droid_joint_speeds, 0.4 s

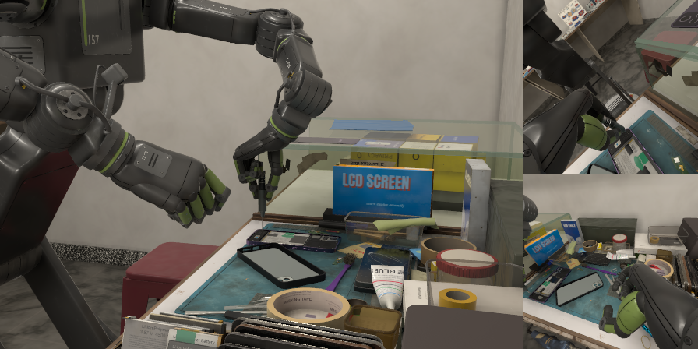R joints 105 86 -144 124 31 -6 92, 370 -243 135, 0 65 -76, 100 0 0, 16, tips 17 25 107, 17 69 108, 6 44 74, -10 40 66, -21 39 59. L joints 78 11 -106 76 -68 96 53, 367 62 86, -1 7 -100, 97 -23 -3, 1, tips 17 -34 124, 16 -56 126, 6 -45 62, -10 -44 55, -20 -38 54. Torso joints 450. Base. Camera 690 -953 349, -29 93 -21, 95 30 -1

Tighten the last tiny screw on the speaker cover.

[0.00, 0.00, 0.00, 0.00, 0.00, 0.00, 0.00, 0.83, 0.000, 0.000, 0.000, 0.000, 0.000, 0.000, 0.000, 0.000, 0.000, 0.000, 0.000, 0.000, 0.000, 0.000, 0.000, 0.06, -0.15, -0.12, 0.11, -0.25, 0.16, -0.48, 1.00, 0.000, 0.000, 0.000, 0.000, 0.000, 0.000, 0.000, 0.000, 0.000, 0.000, 0.000, 0.000, 0.000, 0.000, 0.000, 0.000, 0.000, 0.000, 0.000]
